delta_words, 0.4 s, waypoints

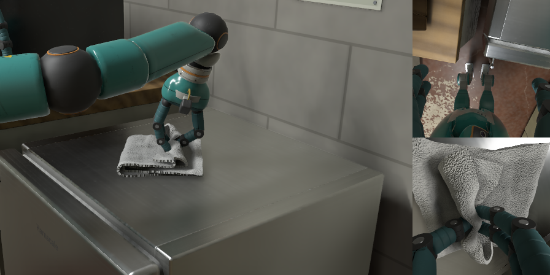R -62 366 983, -30 95 13, -95 -29 -10, 1, tips 0 -18 143, 12 0 145, -12 -1 145. L -420 199 1039, 0 100 0, 74 0 -68, 126, tips 0 75 145, 12 -74 147, -12 -74 147. Camera 1256, 1 34 94, 100 -3 0

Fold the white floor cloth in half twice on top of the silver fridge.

R right 4 away 1 tipaway 1 tipright 1 close 1t500525487i500480488m500479487 L right 0
